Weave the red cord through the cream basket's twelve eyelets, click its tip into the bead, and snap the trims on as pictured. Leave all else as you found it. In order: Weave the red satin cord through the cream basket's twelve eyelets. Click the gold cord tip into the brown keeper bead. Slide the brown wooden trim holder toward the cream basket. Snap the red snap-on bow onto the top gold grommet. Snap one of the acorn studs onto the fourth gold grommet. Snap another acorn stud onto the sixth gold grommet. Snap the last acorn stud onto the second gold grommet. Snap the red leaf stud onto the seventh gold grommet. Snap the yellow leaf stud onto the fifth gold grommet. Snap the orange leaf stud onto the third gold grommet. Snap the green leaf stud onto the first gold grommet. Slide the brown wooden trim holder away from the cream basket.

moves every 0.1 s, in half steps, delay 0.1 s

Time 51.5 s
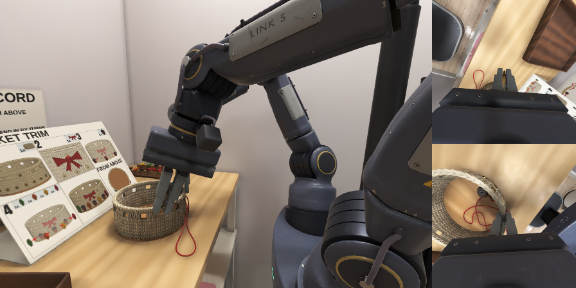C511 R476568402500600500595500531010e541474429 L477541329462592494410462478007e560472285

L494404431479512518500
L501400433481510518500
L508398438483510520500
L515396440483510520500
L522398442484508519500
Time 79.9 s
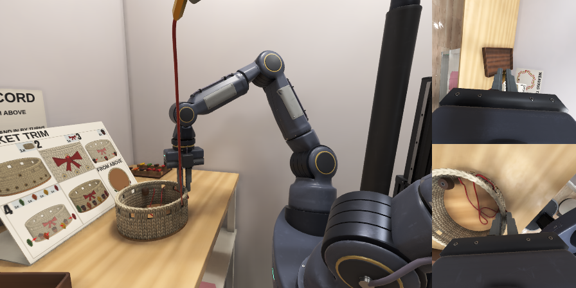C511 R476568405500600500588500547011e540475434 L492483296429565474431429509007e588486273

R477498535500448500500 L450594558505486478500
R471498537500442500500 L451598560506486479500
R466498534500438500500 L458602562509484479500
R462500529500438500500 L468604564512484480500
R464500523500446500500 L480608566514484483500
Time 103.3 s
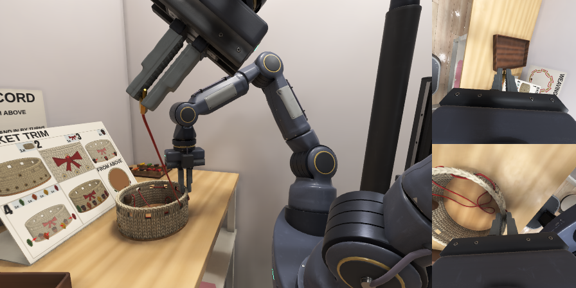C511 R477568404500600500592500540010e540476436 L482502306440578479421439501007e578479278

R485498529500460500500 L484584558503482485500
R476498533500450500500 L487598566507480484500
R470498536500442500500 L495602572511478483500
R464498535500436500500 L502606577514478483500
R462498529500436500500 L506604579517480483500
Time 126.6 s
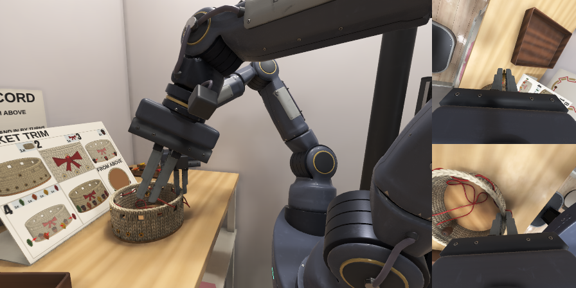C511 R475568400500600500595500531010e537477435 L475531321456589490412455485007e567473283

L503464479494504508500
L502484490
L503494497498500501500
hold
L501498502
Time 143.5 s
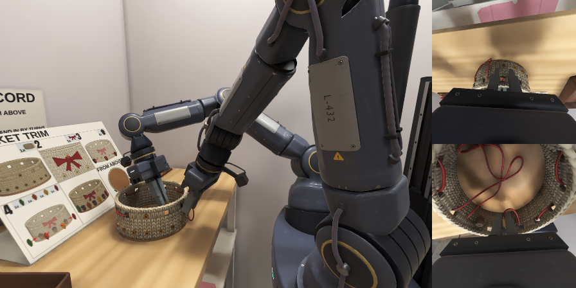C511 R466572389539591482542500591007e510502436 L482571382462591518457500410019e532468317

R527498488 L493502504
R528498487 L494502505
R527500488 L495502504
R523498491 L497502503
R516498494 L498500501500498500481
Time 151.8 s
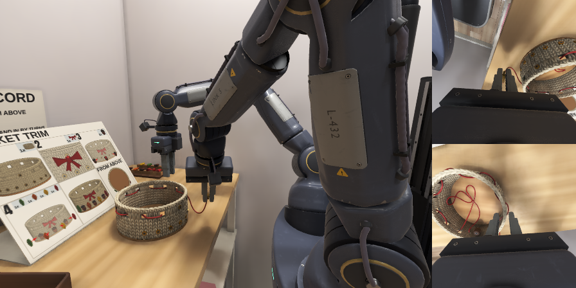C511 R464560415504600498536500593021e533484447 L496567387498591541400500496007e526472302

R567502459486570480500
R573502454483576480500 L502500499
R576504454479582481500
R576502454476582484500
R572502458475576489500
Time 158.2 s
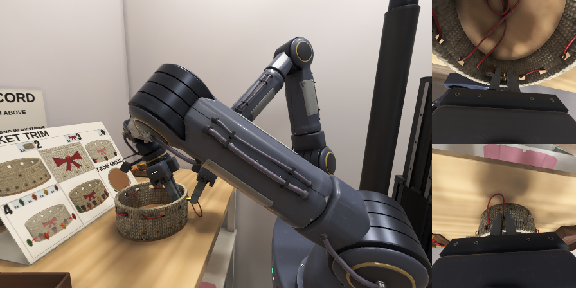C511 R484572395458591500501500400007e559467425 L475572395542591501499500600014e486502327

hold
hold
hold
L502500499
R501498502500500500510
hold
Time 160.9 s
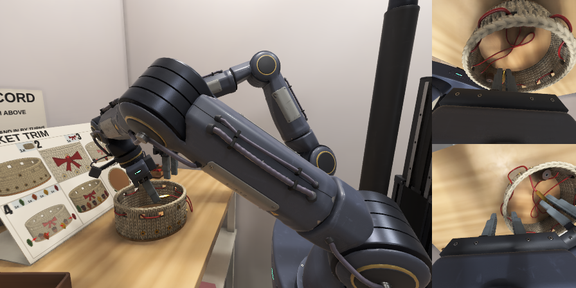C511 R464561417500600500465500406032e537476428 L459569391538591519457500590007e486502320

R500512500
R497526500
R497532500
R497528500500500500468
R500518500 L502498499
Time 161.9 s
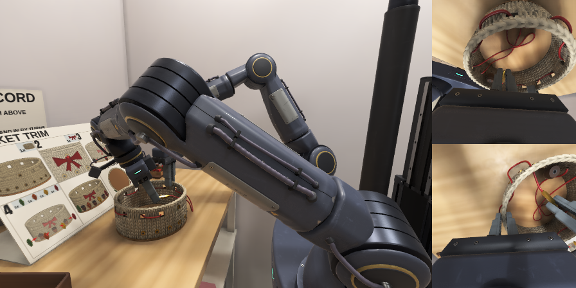C511 R463568417500600500465500406010e534478427 L459569391538591518457500590007e486502320

hold
L500496500502496499500
L493486501507482489500
L484474503513466478500
L473460505524446467500
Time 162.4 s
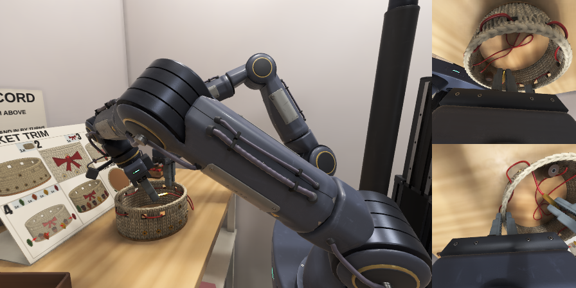C511 R463568417500600500465500406010e534478427 L457567391542587528446499584007e485503318

L464450507533434462500
L467454504534440469500
R503498500500500500514 L474464504529454478500
L487478503517474489500
hold
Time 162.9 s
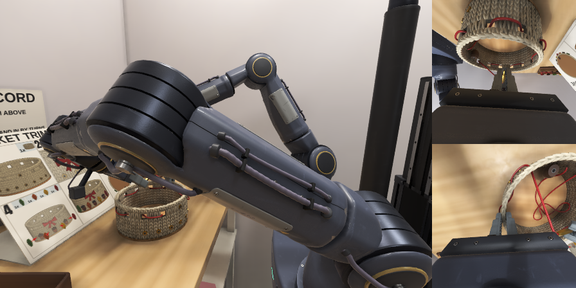C511 R463568417500600500465500406010e534478427 L450557392539565565414500552007e486505304

hold
L503500500500500500500
hold
R502496499500500500497
R502478499 L502498499
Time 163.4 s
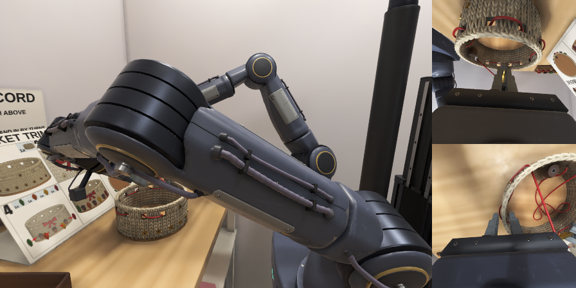C511 R463568417500600500465500406024e534478427 L450557392539564566414500551007e486505304

R502460499
R502452499500498503500
R500456497501494504500
R496462493503480510500
R491466484504462517500
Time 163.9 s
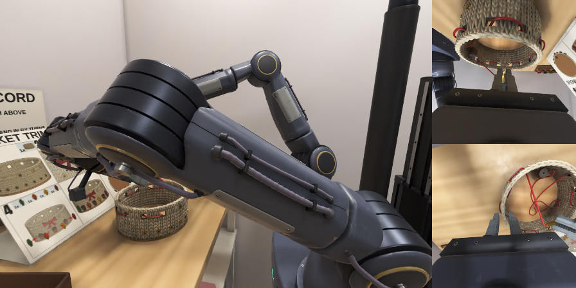C511 R462557416496600501471500404021e539475428 L450557392539564566414500551007e486505304

R489472475504446523500
R487474469502434530500
R483476465497422537500
R481476461491416539500
R481480461485416539500
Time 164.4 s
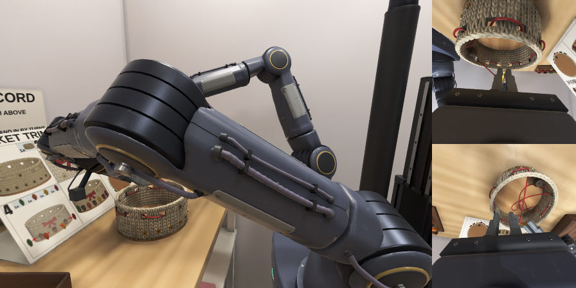C511 R458551407470595489534499406021e548472435 L450557392539564566414500551007e486505304

R482482463482420534500
R484484466479426528500
R485486470478434524500
R490490479482452515500
R494494487486468509500
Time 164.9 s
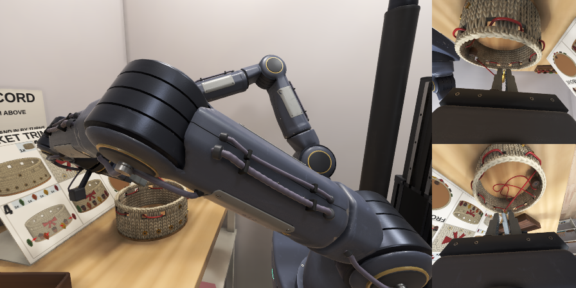C511 R454547399467582453582500443021e546477448 L450557392539564566414500551007e486505304

R499496493
R500498497498496501500
hold
hold
R502506496
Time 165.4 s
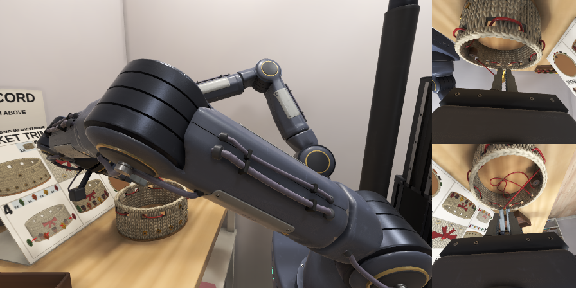C511 R453547398469580448586500449021e544478449 L450557392539564566414500551007e486505303

R500514494
R498522491
R497524490
R498522488502500499500
R498516491502500499479
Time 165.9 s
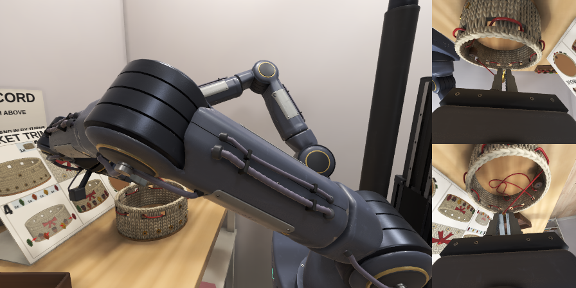C511 R452552396469580449586500449021e541480449 L450557392539564566414500551007e486505304

hold
hold
hold
R503500500
hold
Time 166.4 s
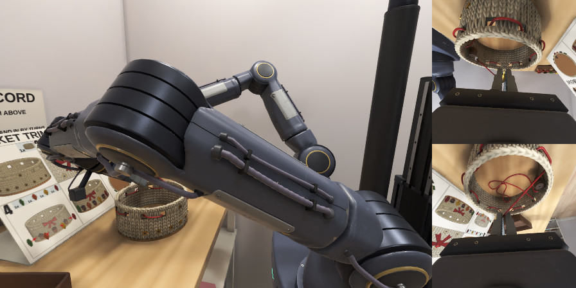C511 R452553396470580449586500449007e540480448 L450557392539564566414500551007e486505303

L503498500500500500515
hold
hold
hold
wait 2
L500498497500500500508
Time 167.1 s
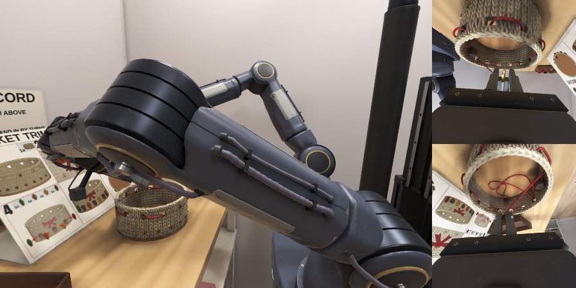C511 R452554396470581449586500449007e540480448 L450557392539564566414500551022e486505304

R503498500 L496492493
R503500503 L491486486
L490482479
R503502503 L490480472500498500500
R505502503 L490482464497494503500
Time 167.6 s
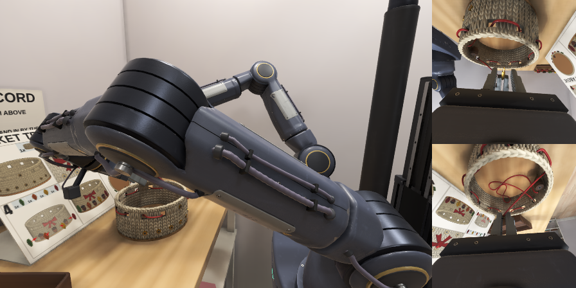C511 R452554396470580449586500449007e541480449 L448554389539564566414500551030e487504302

R507502502503502500500 L495488457493488504500
R509500498509512495500 L499492449490476506500
R513500494517524489500 L501492442485468507500
R521500490523538481500 L501492436480462507500
R526500491529550473500 L501492436477458507500
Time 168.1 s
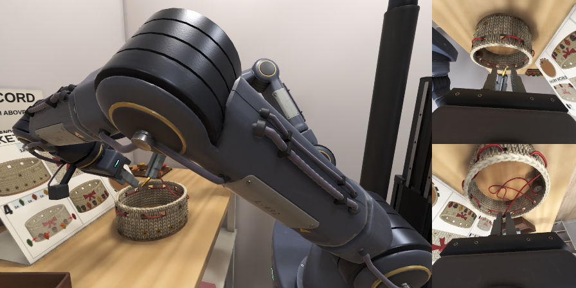C511 R454555396469586459579499439007e543476442 L446551376523572566406500533030e499493293

R528502490535562460500 L501492442478460505500
R529502488535570452500 L503494448480464504500
R531502487529574447500 L500498463486472502500
R534502487522576442500 L502496477490482501500
R534502487512574440500 L501498489494492500500
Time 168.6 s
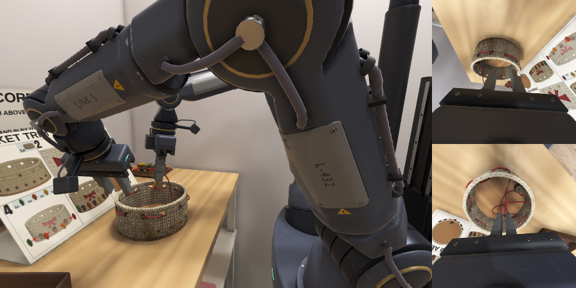C511 R462555393496600498529499404007e533478419 L446550363501583556400500502030e512483291

R531502487505568444500
R529502488497562447500 L503498500498500501500
R526500491494552455500
R519500494491538468500
R513500497493526480500
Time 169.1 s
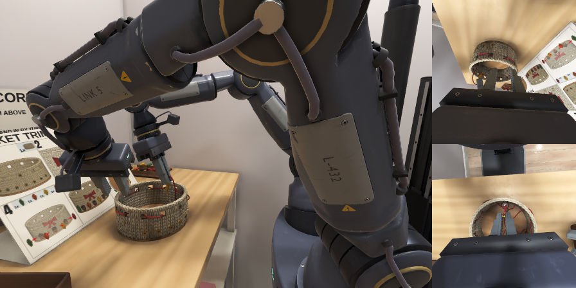C511 R469556390539591489473500404007e520488416 L446550362499584555400500500030e513482291

hold
R503498500499504498500
hold
hold
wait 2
R503500503 L503498503
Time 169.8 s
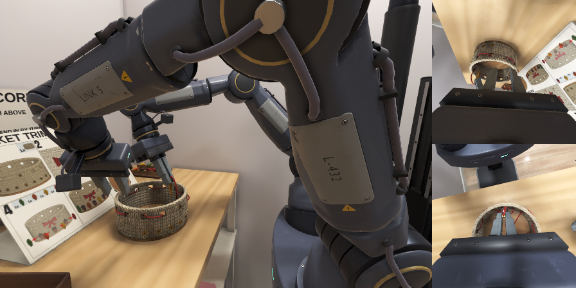C511 R470556389544588483465500406007e519489416 L446550362500584555400500500030e513482291

hold
hold
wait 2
R507500499
R512502498499500498500
R513502497
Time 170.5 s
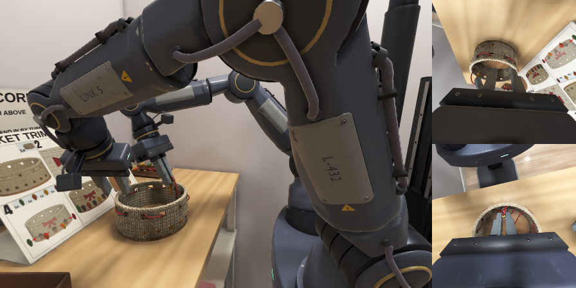C511 R470556389544588483465500406007e520488417 L446550362500584555400500500030e513482291

R513504497500500497500
R513504497
R513506497499500498500
R512504498499500498500
R507506499
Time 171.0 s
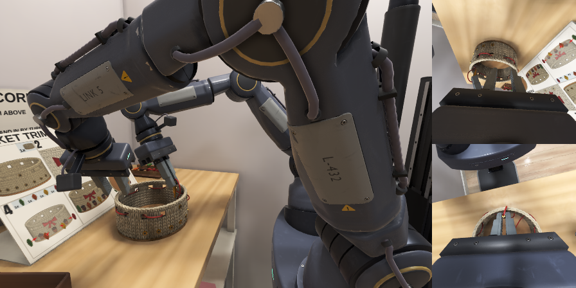C511 R473558388546587483465500406007e520488417 L446550362500584555400500500030e513482291

R504508499
R503510500
R503508500
R501508502
R501510502
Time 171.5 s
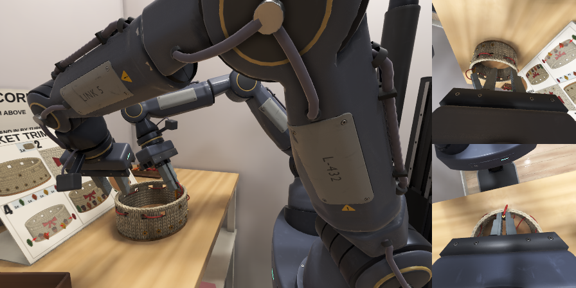C511 R474560388546587483465500406007e520488417 L446550362500584555400500500030e513482291

R501510502
R504510502
R504512502
R503514500
R503514500
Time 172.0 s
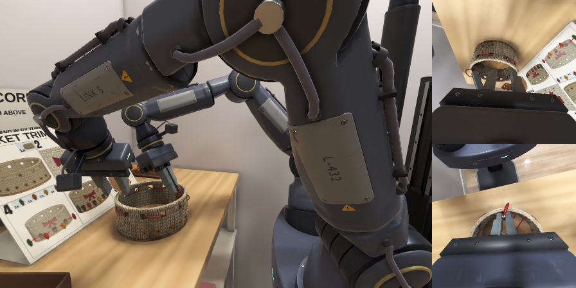C511 R473562388546587483465500406007e519489417 L446550362500584555400500500030e513482291

R503518500
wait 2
R504506502
R504502502
R503498500 L501498502
R503494500
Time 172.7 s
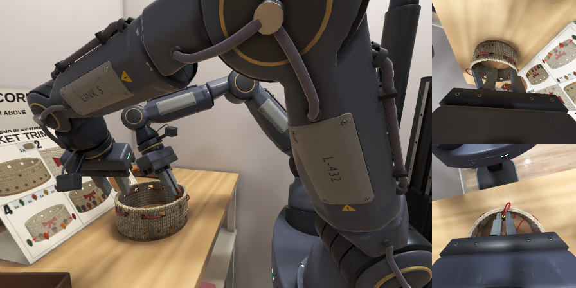C511 R473564388546587483465500406007e519489417 L446550362500584555400500500030e513482291

hold
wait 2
R503496500
hold
hold
R503496500
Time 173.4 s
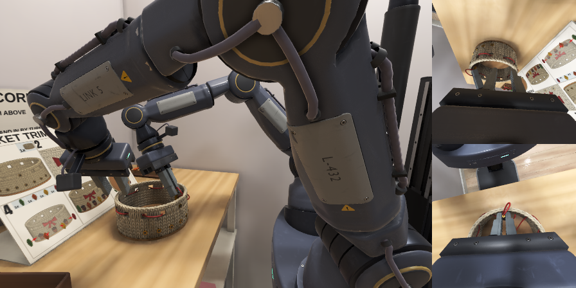C511 R474563388546587483465500406007e519489417 L446550362500584555400500500030e513482291

hold
hold
R501496502
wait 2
R503500500
R503502500500500500513
hold
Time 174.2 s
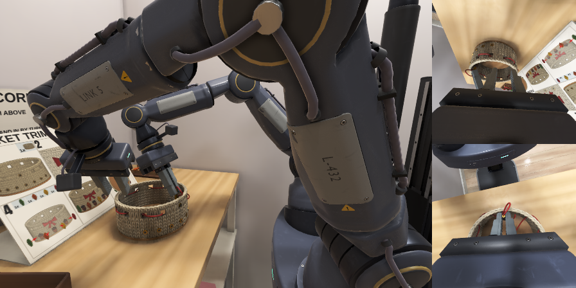C511 R474563388546587483465500406007e519489417 L446550362500584555400500500030e513482291

hold
hold
hold
hold
R500494503
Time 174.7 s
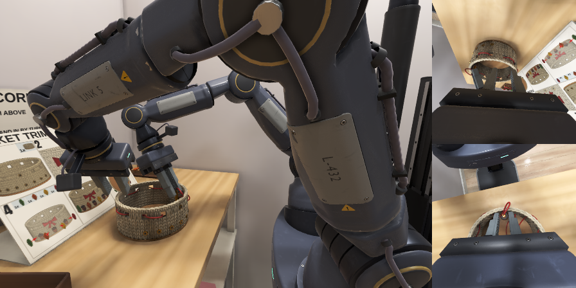C511 R474563388546587483465500406020e519489417 L446550362500584555400500500030e513482291

R495480504
R490460513
R481440537503498503500
R475436566508498506510
R472458594512496508500
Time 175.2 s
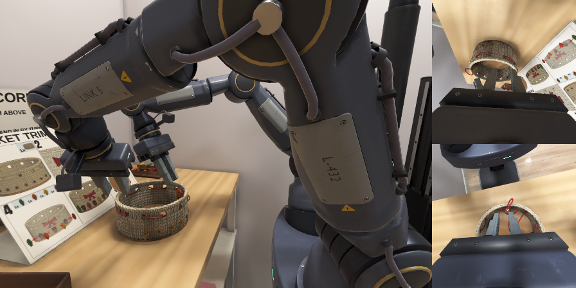C511 R469552395544588486466502406020e520488418 L446550362500584555400500500030e513482291

R473480614513496510500
R474496618515494511500
R473504620516494510500
R471508621516494510500
R473512620515494511500 L501498504497502500500
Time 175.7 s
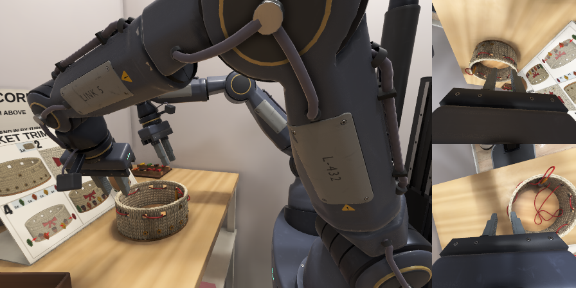C511 R461551426537593499470511405030e518490426 L446550362500584555400500500030e513482291

R473516623516494513500 L497496518494506500500
R472520615516492513500 L491496539487512500500
R470522617516492513500 L486502564476520502500
R470524620515492511500 L480508588467526504500
R473526620515492511500 L476514599464530507500
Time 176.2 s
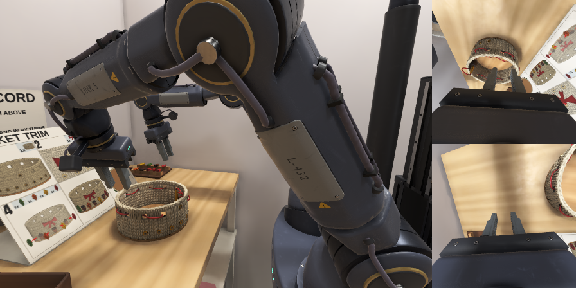C511 R453556458526596514474521406030e515496435 L443551375505591540401500514030e502486304

R472528618516492513500 L475520600462532508500
R473530617516492513500 L475524597464532510500
R474534611515492511500 L478526592466530513500
R474540609513492512500 L480528582472526513500
R474544603513492512500 L483526567476522512500
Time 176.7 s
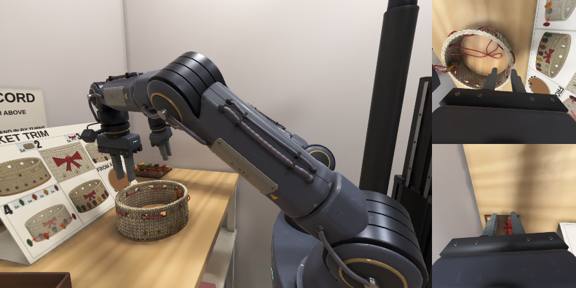C511 R445565489515595528478531407030e510507445 L436557400504600508409500541030e490500340

R480546588511492509500 L488520542485514507500
R485544565509494508500 L495512522492508506500
R490532540 L500506506
R494518521504498505500
hold
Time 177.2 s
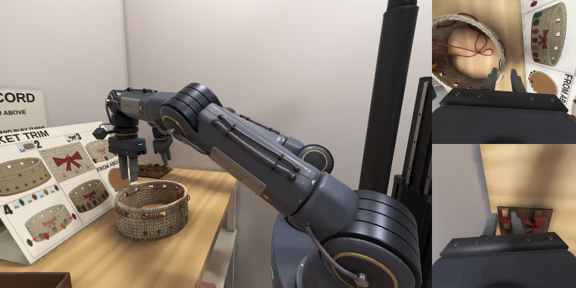C511 R441575505508594534480535409030e508518452 L434561406499600500412500547030e490506351

R502500499
hold
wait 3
R503498495 L502498496
R502500493
hold
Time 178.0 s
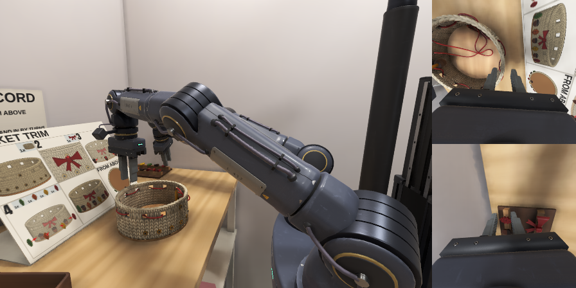C511 R441576505507593535480536409030e508517451 L434561406499600500412499547030e490506350

L502500496
hold
hold
R507500502
R508504506500502500500
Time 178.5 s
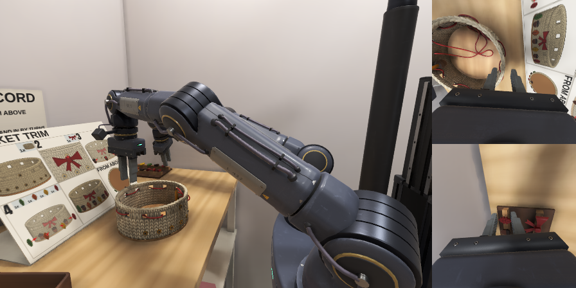C511 R441576505507593535480536409030e508517451 L434561406500600500412500547030e490506350

R508512506
R506522500
R504528499
R503528497
R503518497
